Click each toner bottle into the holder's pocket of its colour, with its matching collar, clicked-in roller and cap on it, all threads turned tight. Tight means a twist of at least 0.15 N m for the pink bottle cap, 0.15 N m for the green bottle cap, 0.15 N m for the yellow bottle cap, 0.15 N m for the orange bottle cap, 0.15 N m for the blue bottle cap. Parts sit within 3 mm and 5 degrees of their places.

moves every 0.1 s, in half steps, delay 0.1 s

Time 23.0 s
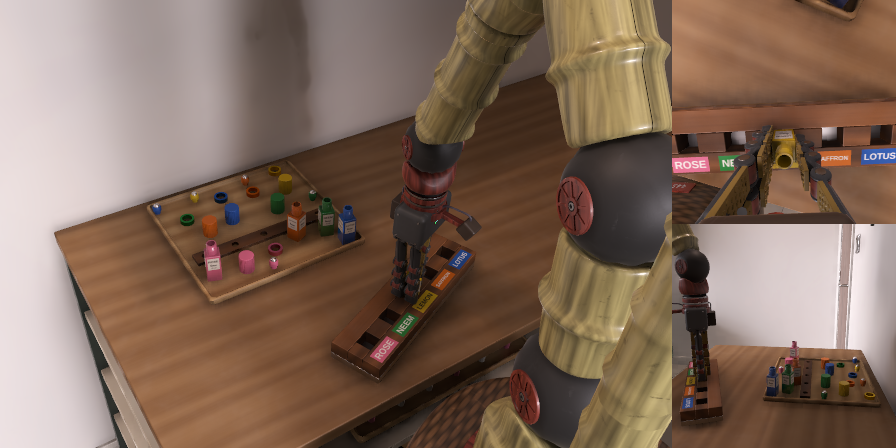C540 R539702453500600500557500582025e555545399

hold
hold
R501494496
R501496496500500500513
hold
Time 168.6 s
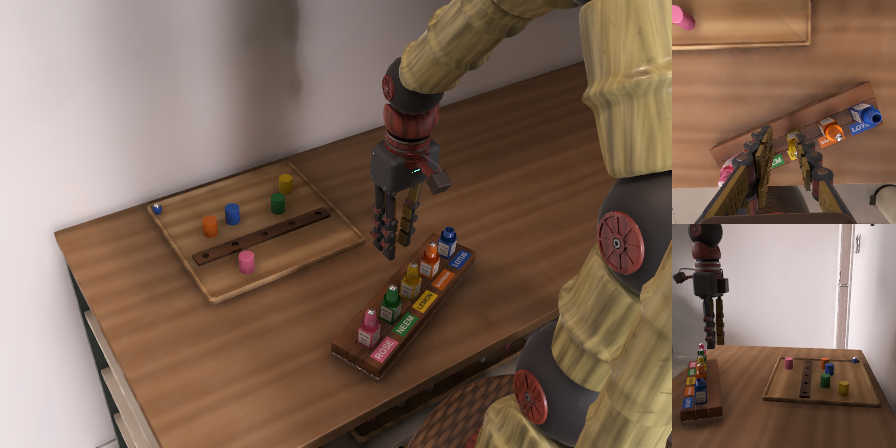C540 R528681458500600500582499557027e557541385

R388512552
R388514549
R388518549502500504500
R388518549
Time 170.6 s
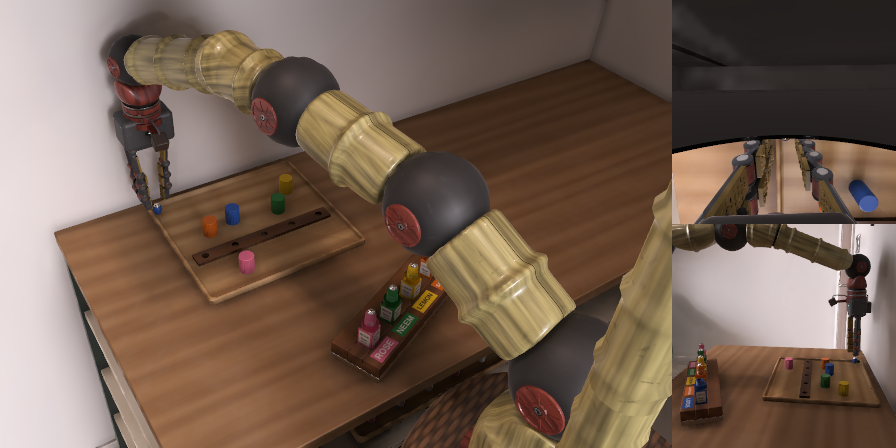C540 R421704507498600503582500557028e494608432

R504496498
hold
hold
hold
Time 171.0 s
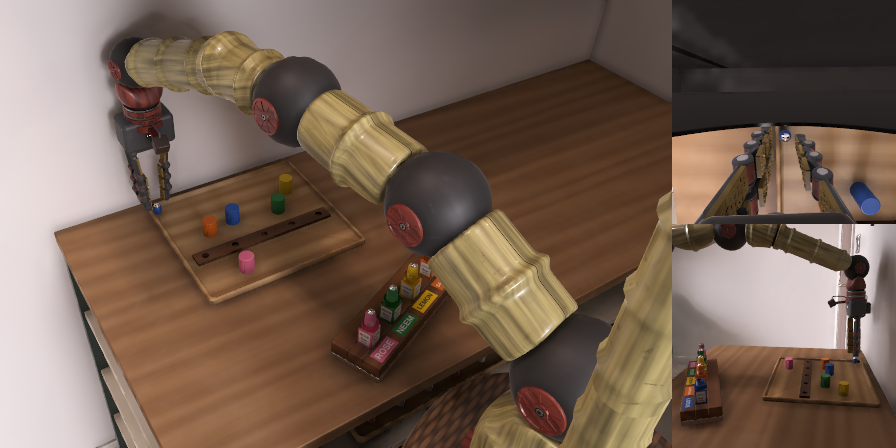C540 R421704507498600504582500557028e495607432

R503504500
R506514500
R506522500
R504520498
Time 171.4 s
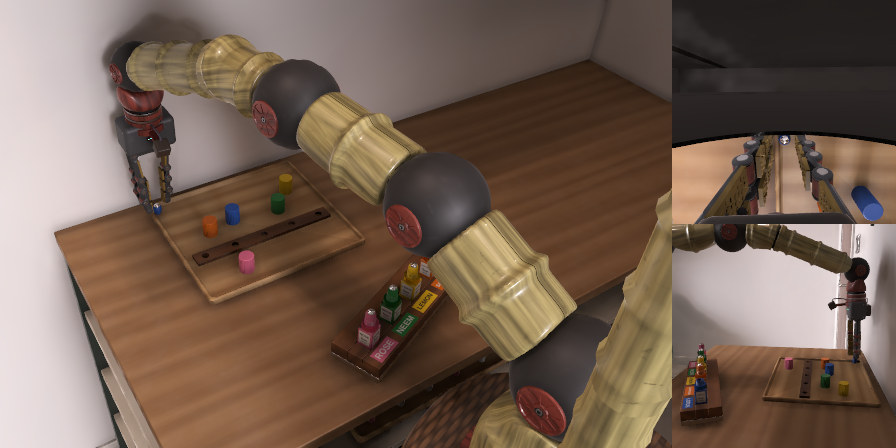C540 R421707508498600504582500558028e494609432

R501512498
R501504498
hold
R504496498500500500481
hold
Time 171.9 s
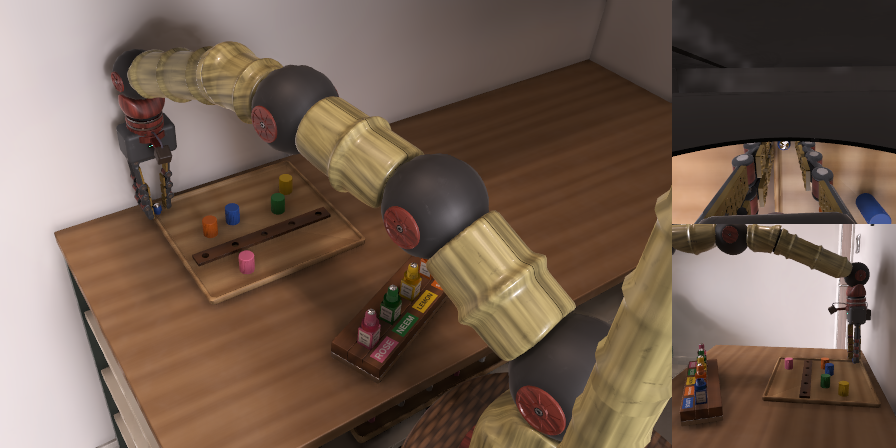C540 R421709508498600504582500558028e494610433

hold
R503498497
hold
R503496497
hold
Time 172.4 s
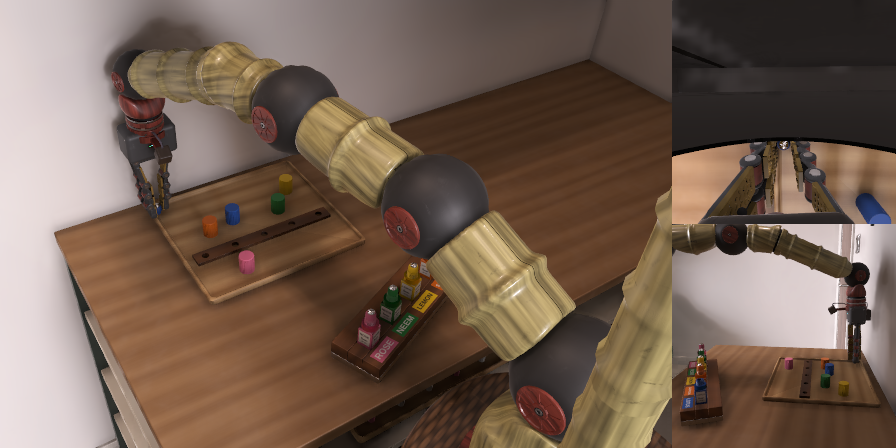C540 R421709508498600504582500557015e494611433

hold
hold
hold
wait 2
R508466496
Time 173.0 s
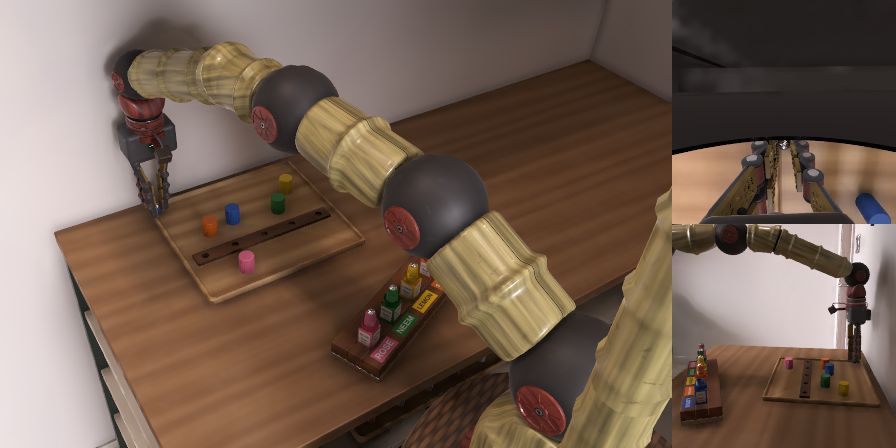C540 R421709508498600504582500557014e494611433

R521438494
R553428487
R589446478
R610462475
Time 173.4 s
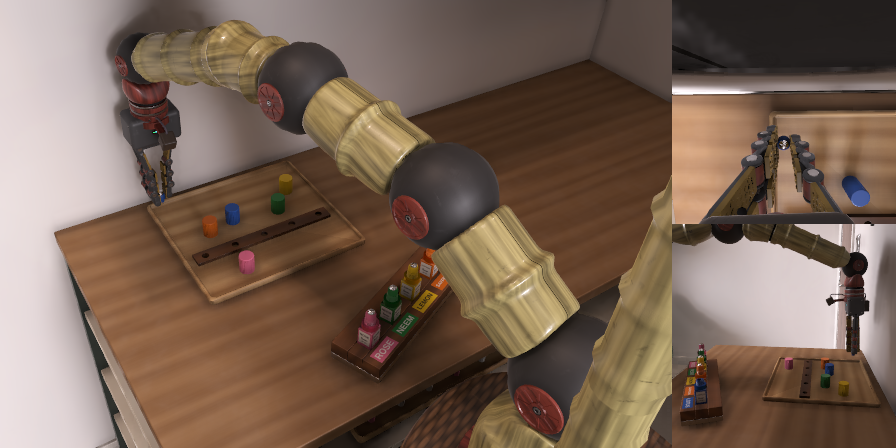C540 R426700507498600504582500558014e498599430

R620470476
R623478473
R623478473
R623478473
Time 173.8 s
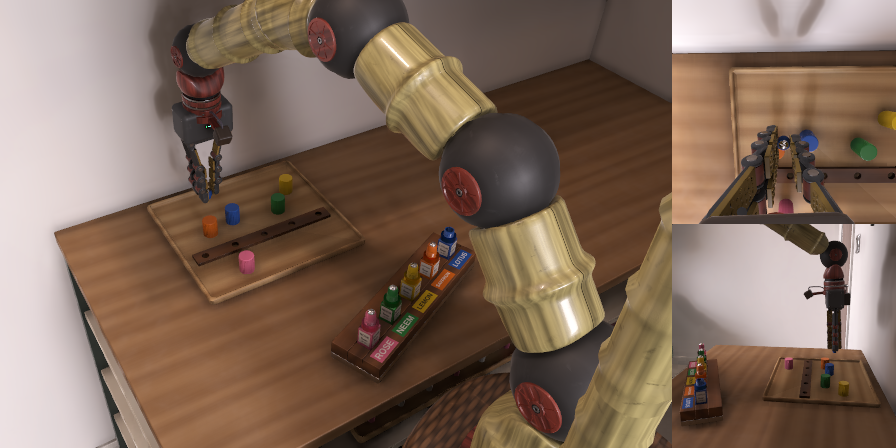C540 R451694502497600504582500558014e513578425

R624476474
R623478473
R621478474
R621478474
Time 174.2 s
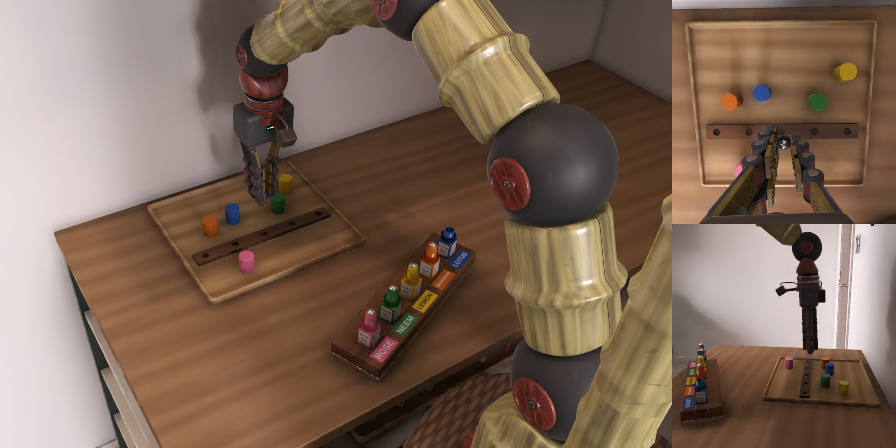C540 R477690496497600504582500558014e528564418

R621476474
R623476473
R623476473
R623478473
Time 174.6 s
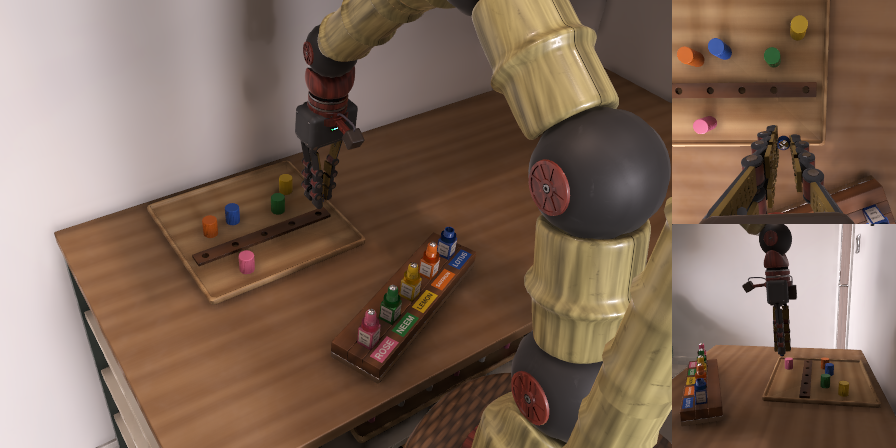C540 R503685490497600504582501558014e542554411

R621478474
R621478474
R621478474
R618482474
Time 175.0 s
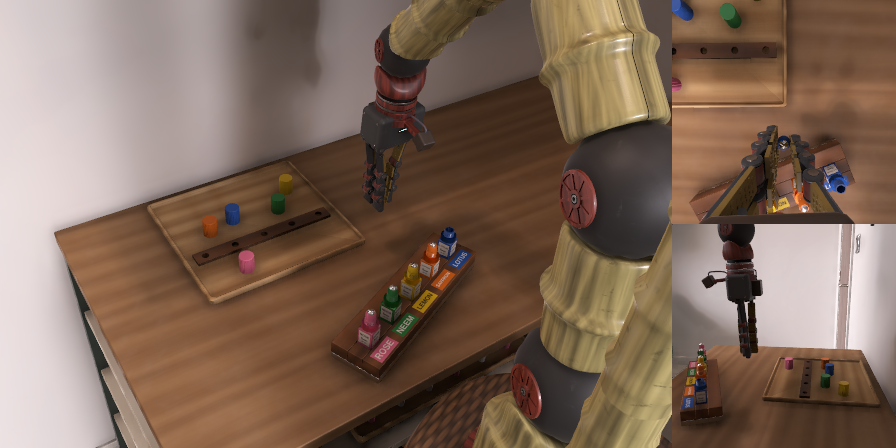C540 R529681485496600504582501558014e555547403

R613488475
R592506481
R566522487
R535530493
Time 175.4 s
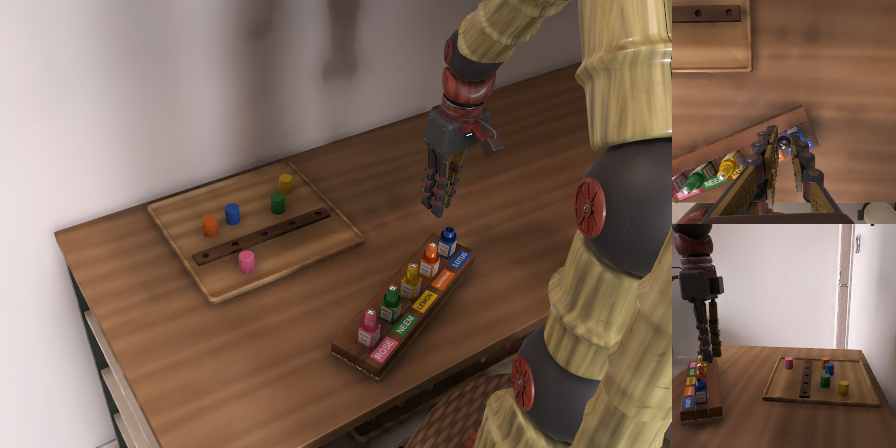C540 R554681479496600503582501558014e565545397

R513526498
R501514498
R501502498501500498500
hold
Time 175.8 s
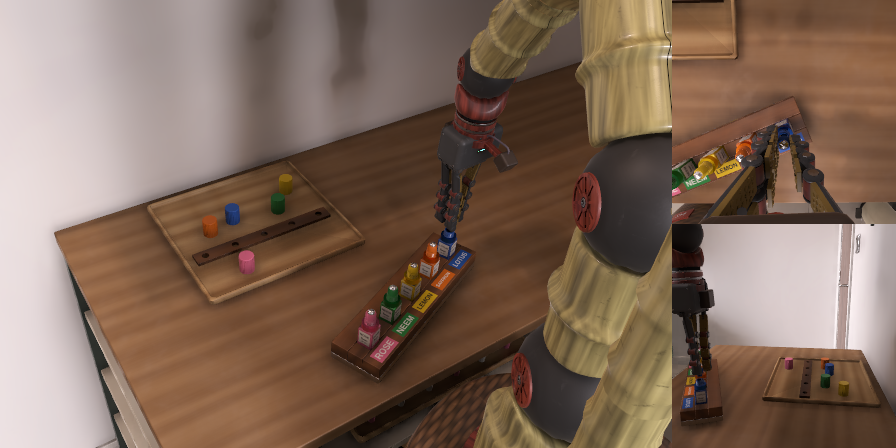C540 R557686479497600503582500558014e565546400

hold
hold
R500500497
R500504494
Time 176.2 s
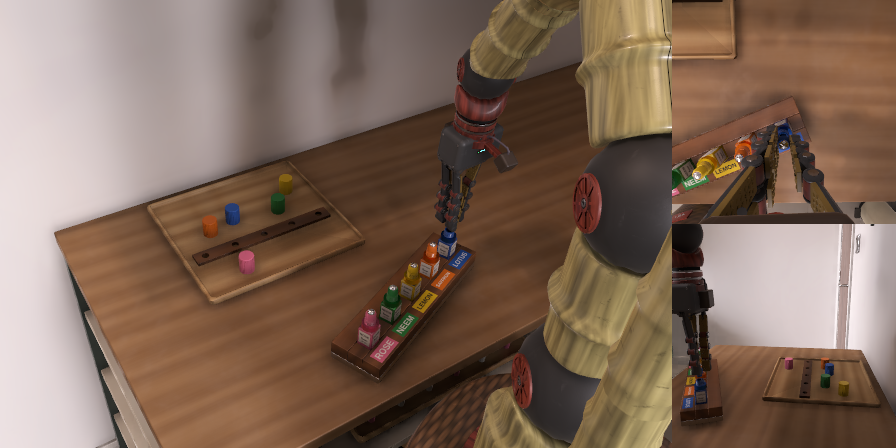C540 R557686479498600503582500558014e565546400

R500506494
R501506496
R501508498
R501508498
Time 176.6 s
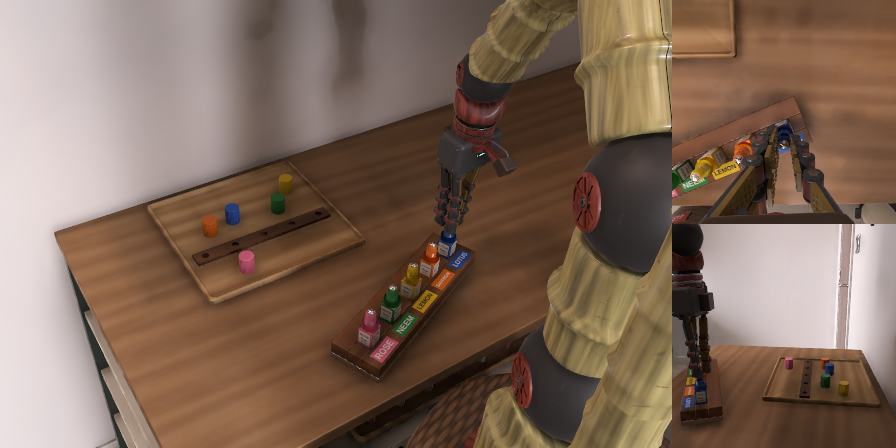C540 R557688479498600503582500558014e565547400

R501508496
R501508496
R502508494
R501512493
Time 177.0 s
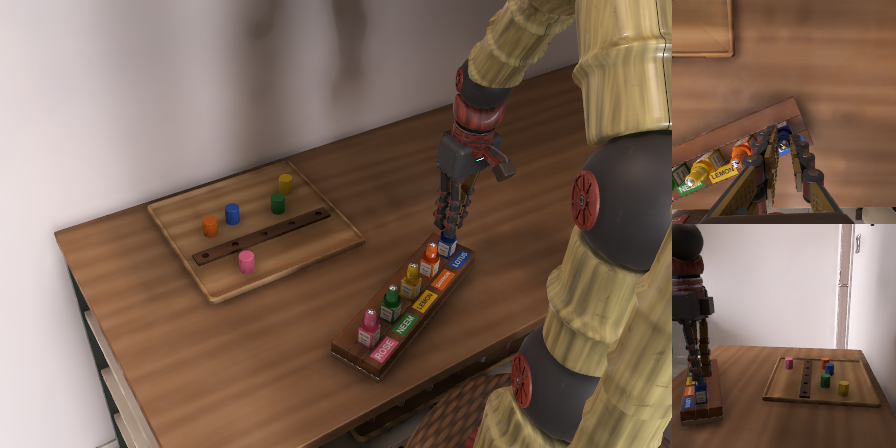C540 R557690479498600504582500558014e565547401

R501516493
R501522493
R502526491
R501498498500500500500
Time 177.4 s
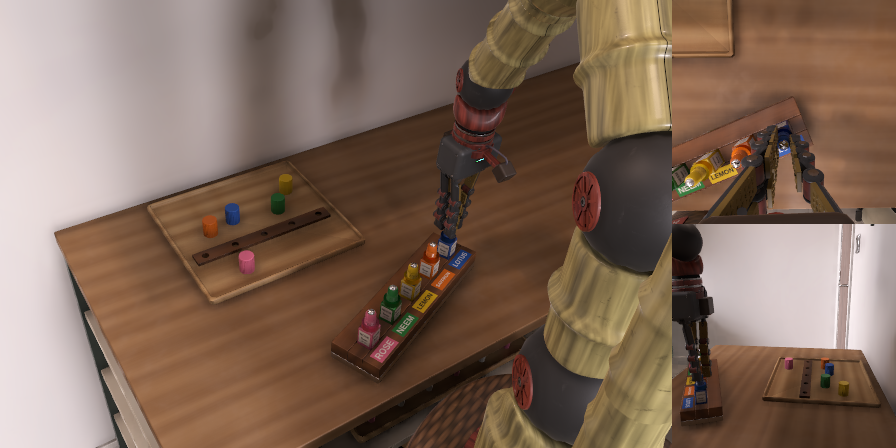C540 R557690479498600504582499558014e565548402

hold
hold
hold
R500496497500500500500
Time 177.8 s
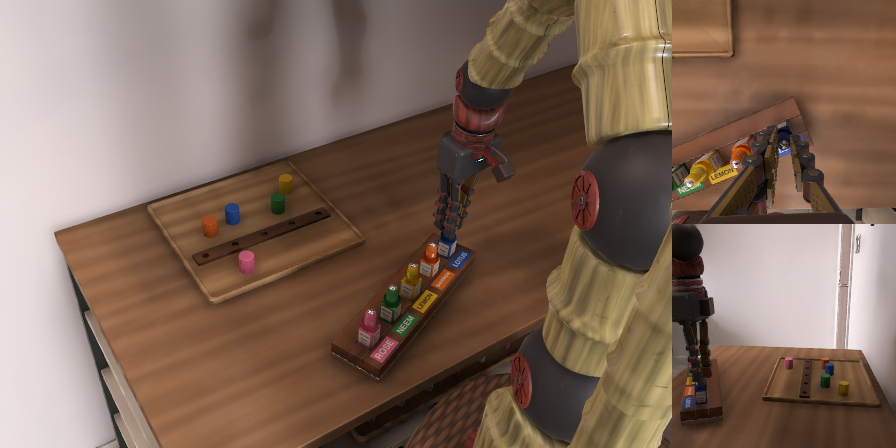C540 R557690479498600504582500558014e565548401

hold
R501494496
R501492496
R501490496
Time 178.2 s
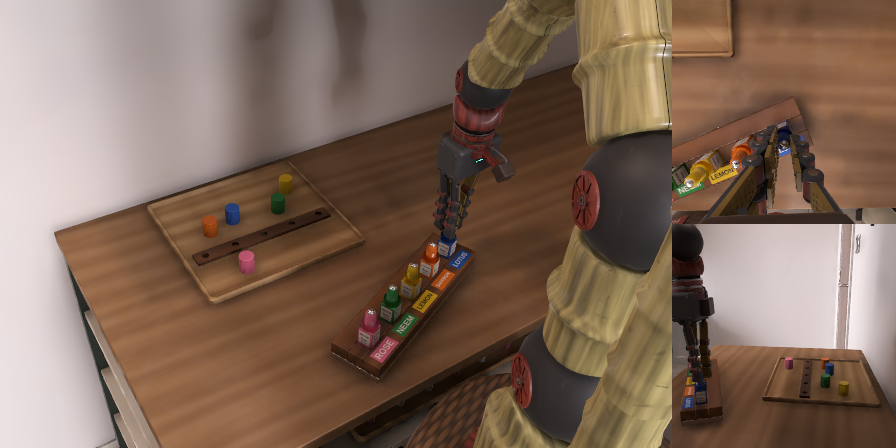C540 R557690479498600504582500558014e565547401

hold
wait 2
R501492496
R501496496500500500511
hold
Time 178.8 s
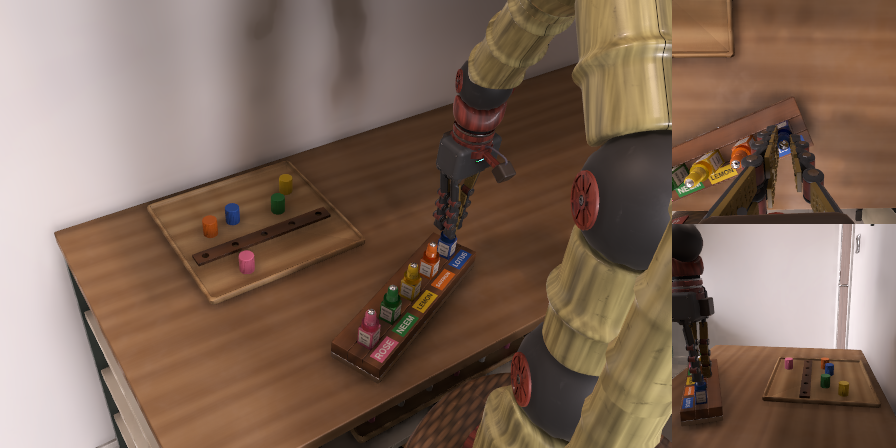C540 R557690479498600504582499558014e565547401

hold
hold
hold
hold
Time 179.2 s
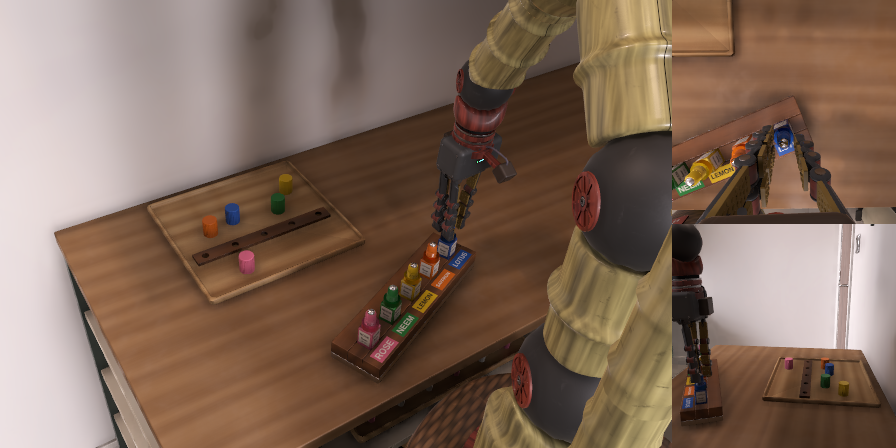C540 R557690479498600504582500558025e565547401

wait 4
R500496497
hold
hold
R496468499
R486444504500498500514
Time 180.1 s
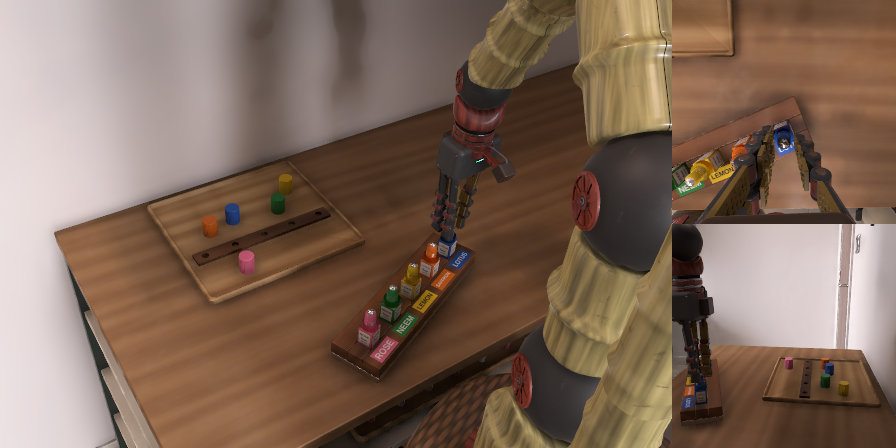C540 R557689479498600504582500558025e565547400

R460448516498492499500
R430474527497488500500
R404496542497488500500
R392508550498488499500
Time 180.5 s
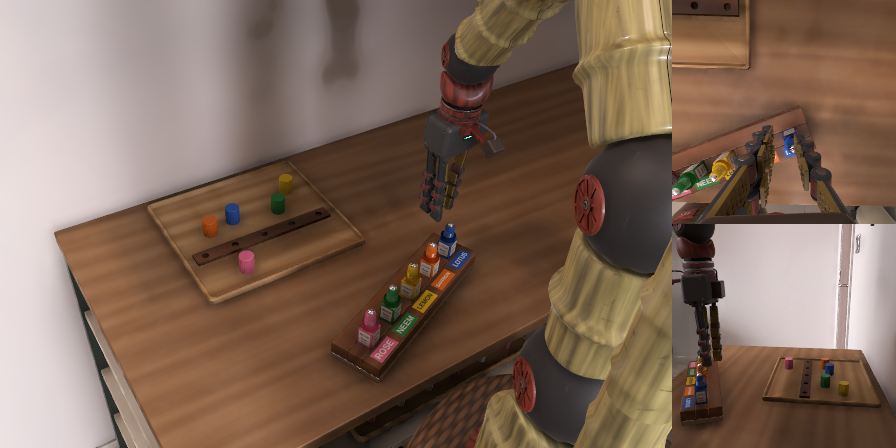C540 R549681482498600503579500562025e562546400

R388518549500488500500
R389522548500488500500
R390524546500486500500
R389524548502486501500
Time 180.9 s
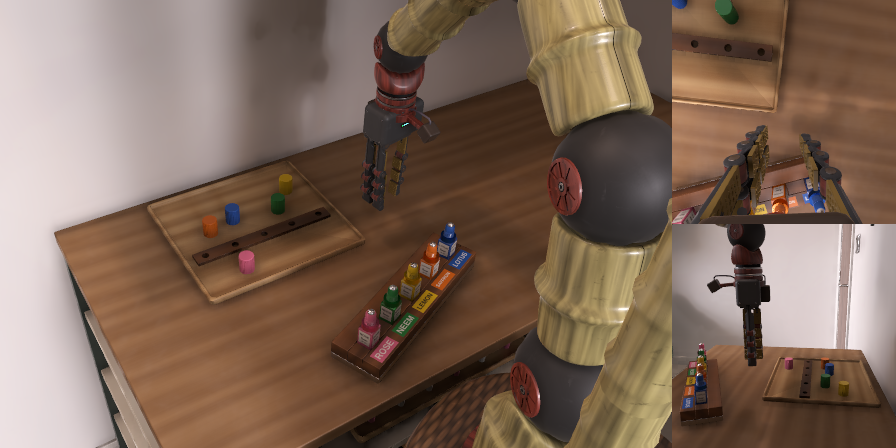C540 R522686495500600501572499569039e548555415

R389526548500488503500
R389524548500488503500
R392526547500488500500
R395524547500486500500
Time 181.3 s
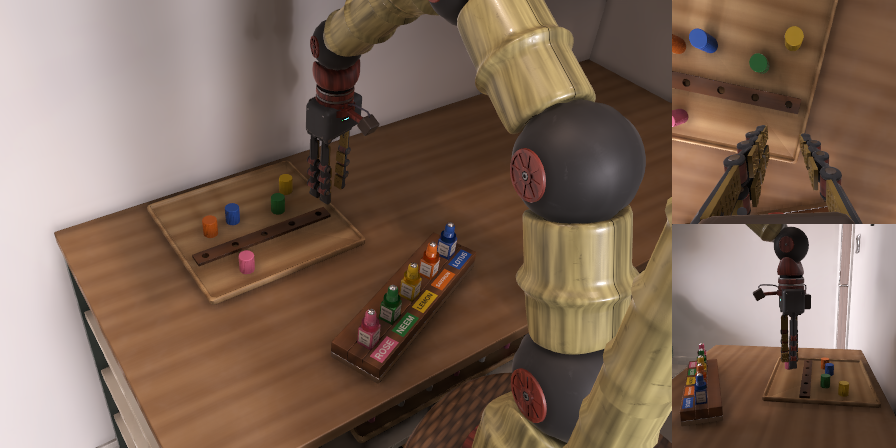C540 R498692506500600500565500576039e534567426

R410526539502486501500
R429524531502488501500
R456524518502492501500
R479522509502494501500
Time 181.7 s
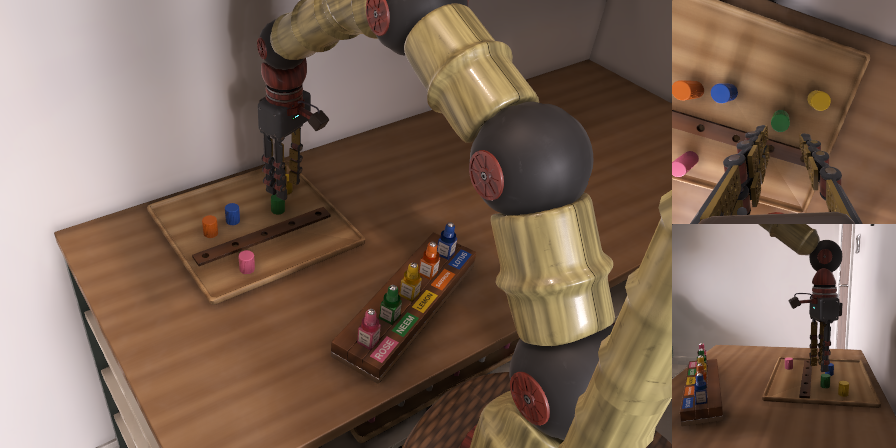C540 R481697513501600499559500581039e526577432

R494512500
R500502497
hold
hold
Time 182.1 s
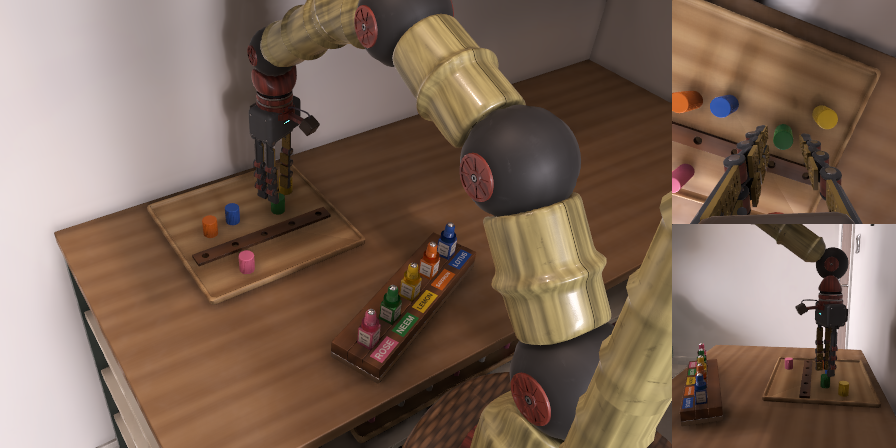C540 R479701514501600500557500583039e524580434

R504500495
R505506494
R504524493
R501542496
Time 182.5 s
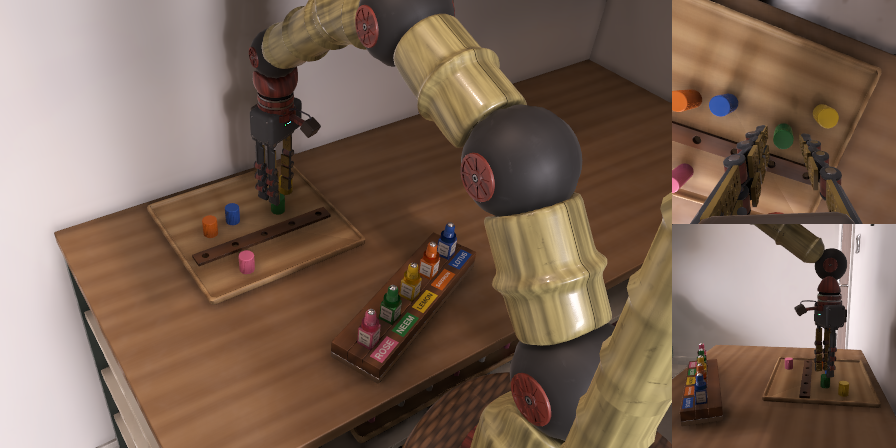C540 R479702514501600500557500582039e524580434

R501536496
R500512497
hold
R501496496
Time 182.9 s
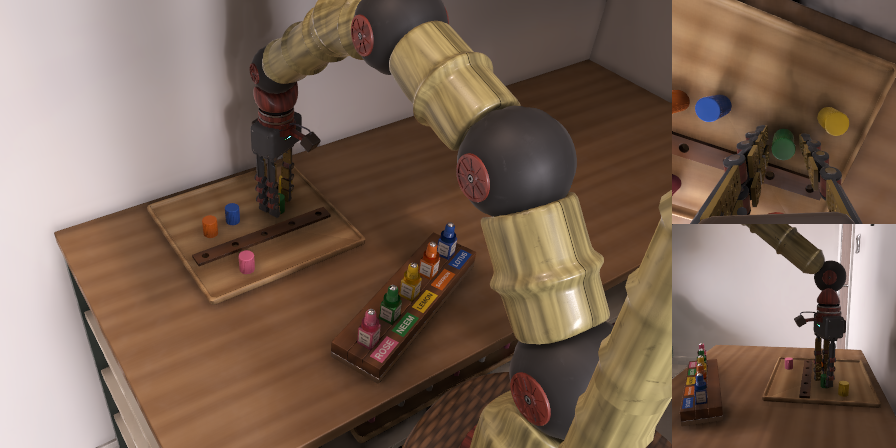C540 R479709514501600500557500582039e524584436

hold
R501498498500500500481
hold
hold
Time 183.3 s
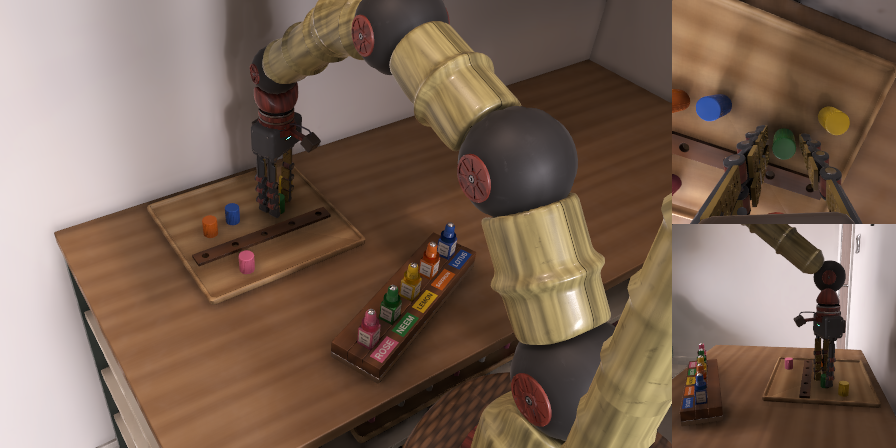C540 R479709514501600500557500582039e524584436

hold
hold
hold
hold
